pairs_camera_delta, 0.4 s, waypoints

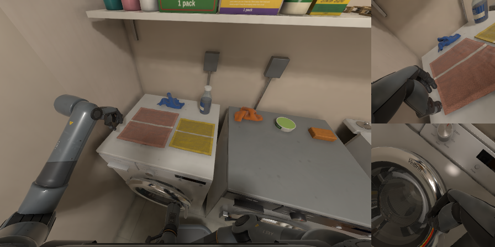R -69 474 703, 5 35 94, 14 -93 34, 0, tips 17 40 123, 24 52 125, 6 48 124, -13 51 121. L -351 5 629, 0 70 72, -15 71 -69, 31, tips 17 -23 123, 26 -71 125, 6 -70 124, -15 -71 121. Base. Head 0 46. Camera 1400, 0 -70 -72

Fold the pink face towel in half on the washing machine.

R: position x=+4 y=-13 z=+13 rotation rx=-0.1 ry=+0.2 rz=-0.4 thumb thumb_x=+0 thumb_y=+4 thumb_z=-1 index index_x=+0 index_y=-3 index_z=-1 middle middle_x=+0 middle_y=+2 middle_z=+0 ring ring_x=+0 ring_y=+0 ring_z=+0 | L: position x=+0 y=-1 z=+1 rotation rx=+0.3 ry=-0.7 rz=-0.2 grip=+1 thumb thumb_x=+0 thumb_y=+0 thumb_z=+0 index index_x=+0 index_y=+0 index_z=+0 middle middle_x=+0 middle_y=-1 middle_z=+0 ring ring_x=-1 ring_y=-1 ring_z=+0 | base forward=+0 left=+0 turn_left=+0.0
